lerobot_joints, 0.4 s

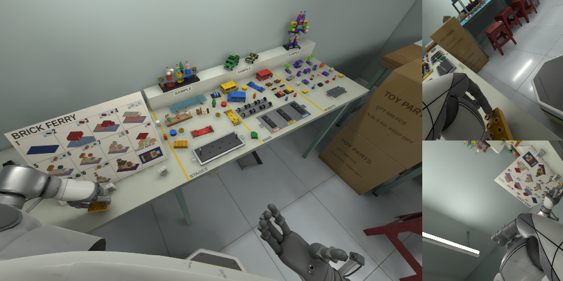R joints -43 20 -23 127 -39 63 -129, 228 -133 334, 12 28 95, 43 85 -31, 104, tips 9 -10 133, 25 112 135, 7 113 135, -11 113 131. L joints 33 102 -109 122 21 15 10, 258 448 43, 0 0 -100, -37 93 0, 28, tips 14 -18 123, 17 -79 123, 7 -47 74, -10 -44 66. Torso joints 810. Base. Camera 124 17 701, 60 11 -80, 19 -98 0
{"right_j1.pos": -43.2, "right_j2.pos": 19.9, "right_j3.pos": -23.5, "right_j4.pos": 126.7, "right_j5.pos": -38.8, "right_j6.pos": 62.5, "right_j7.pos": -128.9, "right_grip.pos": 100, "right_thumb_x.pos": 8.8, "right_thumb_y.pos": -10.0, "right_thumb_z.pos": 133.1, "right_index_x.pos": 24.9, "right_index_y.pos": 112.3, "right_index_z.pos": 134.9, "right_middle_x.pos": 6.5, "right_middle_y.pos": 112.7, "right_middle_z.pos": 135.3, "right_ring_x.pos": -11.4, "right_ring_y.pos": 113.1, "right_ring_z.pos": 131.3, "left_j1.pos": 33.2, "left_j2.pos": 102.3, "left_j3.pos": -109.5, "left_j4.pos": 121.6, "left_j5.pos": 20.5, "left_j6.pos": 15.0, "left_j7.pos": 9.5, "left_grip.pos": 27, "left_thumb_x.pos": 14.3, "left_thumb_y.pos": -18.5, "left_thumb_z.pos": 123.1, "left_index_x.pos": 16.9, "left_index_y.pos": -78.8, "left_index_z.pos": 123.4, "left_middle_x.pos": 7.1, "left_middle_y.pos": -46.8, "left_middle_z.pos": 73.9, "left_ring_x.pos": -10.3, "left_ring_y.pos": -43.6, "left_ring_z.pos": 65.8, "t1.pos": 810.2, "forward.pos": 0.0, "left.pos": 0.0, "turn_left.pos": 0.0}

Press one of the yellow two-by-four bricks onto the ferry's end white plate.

{"right_j1.pos": -43.2, "right_j2.pos": 19.9, "right_j3.pos": -23.5, "right_j4.pos": 126.7, "right_j5.pos": -38.8, "right_j6.pos": 62.5, "right_j7.pos": -128.8, "right_grip.pos": 100, "right_thumb_x.pos": 8.8, "right_thumb_y.pos": -9.9, "right_thumb_z.pos": 133.1, "right_index_x.pos": 24.9, "right_index_y.pos": 112.2, "right_index_z.pos": 134.9, "right_middle_x.pos": 6.5, "right_middle_y.pos": 112.7, "right_middle_z.pos": 135.4, "right_ring_x.pos": -11.4, "right_ring_y.pos": 113.0, "right_ring_z.pos": 131.4, "left_j1.pos": 33.0, "left_j2.pos": 115.4, "left_j3.pos": -111.0, "left_j4.pos": 125.7, "left_j5.pos": 22.7, "left_j6.pos": 21.9, "left_j7.pos": 12.6, "left_grip.pos": 13, "left_thumb_x.pos": 15.3, "left_thumb_y.pos": -25.4, "left_thumb_z.pos": 121.9, "left_index_x.pos": 17.8, "left_index_y.pos": -72.8, "left_index_z.pos": 121.9, "left_middle_x.pos": 7.1, "left_middle_y.pos": -46.9, "left_middle_z.pos": 69.1, "left_ring_x.pos": -10.4, "left_ring_y.pos": -44.9, "left_ring_z.pos": 60.9, "t1.pos": 810.2, "forward.pos": 0.2, "left.pos": -0.2, "turn_left.pos": 0.0}
